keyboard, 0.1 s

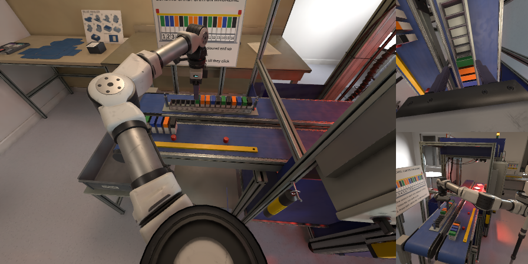R -5 393 590, -1 100 -1, 7 1 100, 62. Base. Camera 1395, 0 75 66, 100 0 0

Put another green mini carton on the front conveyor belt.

> d1 f2 w1
